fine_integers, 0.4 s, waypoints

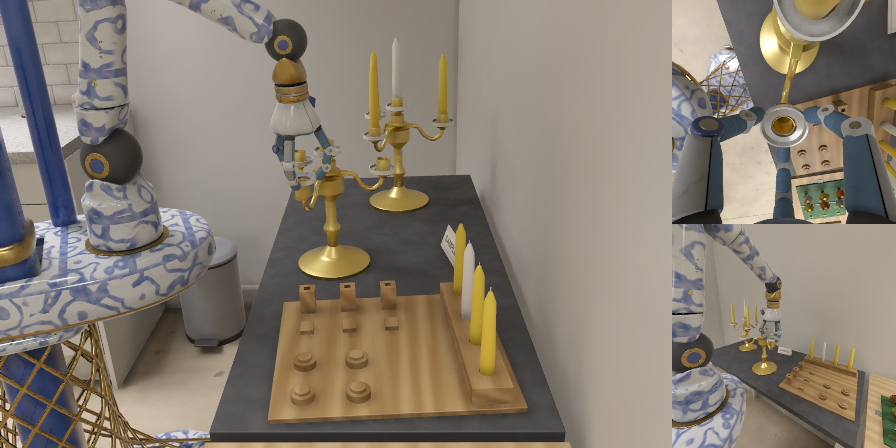R 391 -125 240, 4 3 -100, 42 -91 -1, 50, tips 0 -33 146, 28 17 146, -29 16 146. Base. Camera 74 -1270 653, 29 87 -40, 94 -34 -6
39082,-12452,23999,-30457,-6703,-764,5016,0,-3304,14620,2806,1680,14599,-2926,1628,14636,0,0,0

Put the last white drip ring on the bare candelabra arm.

39113,-12466,22917,-30456,-6709,-764,3522,0,-2287,14279,1707,880,14199,-1558,784,14201,-12,22,1
